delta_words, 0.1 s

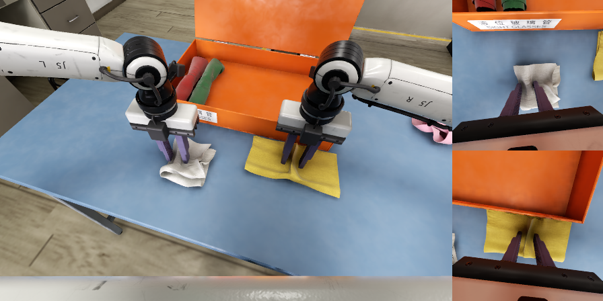R 168 447 285, 0 100 0, 96 0 -29, 32. L -123 445 295, 0 100 1, 99 0 -16, 32. Base. Head 0 55. Camera 461, 0 82 58, 100 0 0

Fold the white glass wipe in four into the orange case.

R down 5 tipaway 0 close 10 L left 1 down 5 near 1 tipnear 1 close 10 B500500500
